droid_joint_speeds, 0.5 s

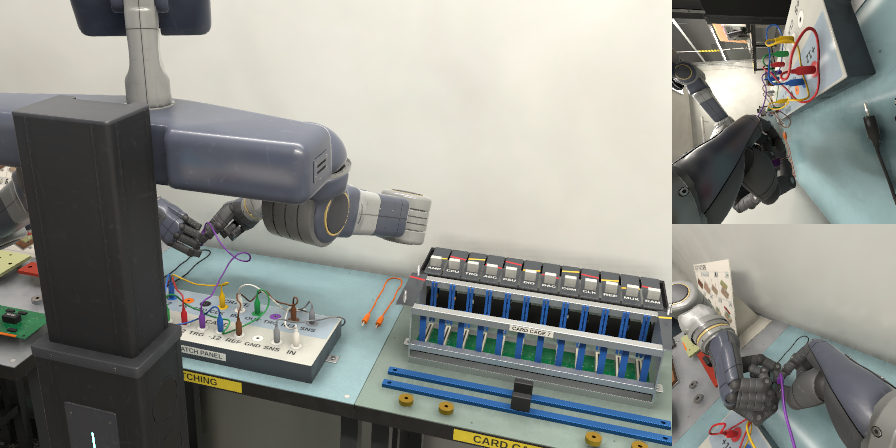R joints 13 69 -91 76 87 -33 49, 475 177 129, -43 64 -64, 89 43 -16, 0, tips 13 39 124, 17 58 125, 6 45 63, -10 43 56, -22 42 51. L joints 65 58 -84 77 118 -84 -154, 470 181 99, 49 -62 -61, 79 62 0, 6, tips 17 -32 107, 19 -62 108, 6 -43 70, -10 -41 60, -21 -39 55. Torso joints 561. Base. Camera -829 -551 787, 88 28 -39, 31 -95 1

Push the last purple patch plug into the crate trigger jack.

[0.00, 0.00, 0.00, 0.00, 0.00, 0.00, 0.00, 1.00, 0.000, 0.000, 0.000, 0.000, 0.000, 0.000, 0.000, 0.000, 0.000, 0.000, 0.000, 0.000, 0.000, 0.000, 0.000, 0.08, 0.02, 0.01, 0.07, 0.01, -0.06, 0.03, 0.94, 0.000, 0.000, 0.000, 0.000, 0.000, 0.000, 0.000, 0.001, 0.003, 0.000, -0.002, 0.005, -0.001, 0.000, 0.006, 0.000, 0.000, 0.000, 0.000]
